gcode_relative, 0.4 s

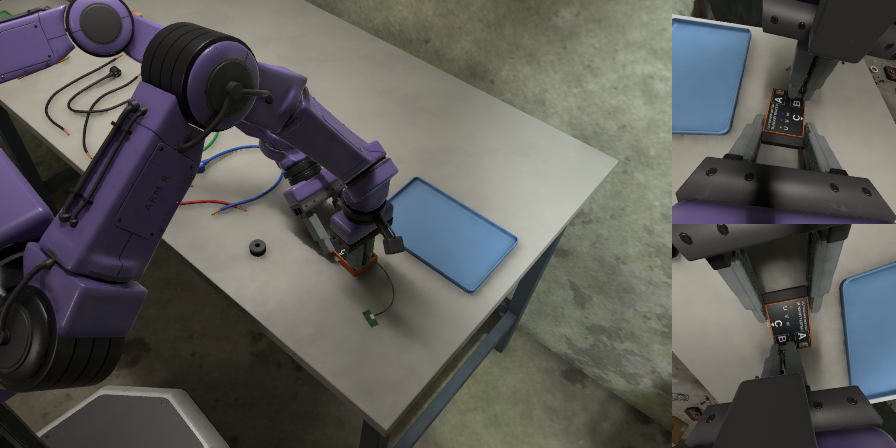R 522 -221 841, 0 0 -100, 100 -3 0, 10. L 539 -158 824, -2 -77 -64, -100 3 0, 54. Camera 65 -636 1666, 44 46 -77, 74 -67 2

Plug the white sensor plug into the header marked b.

T1 G91 G1 X0.4 Y-1.3 Z-1.0 A0.0 B0.0 C0.0 S4.9
T2 G91 G1 X0.0 Y0.0 Z0.0 A0.0 B0.0 C0.0 S44.3
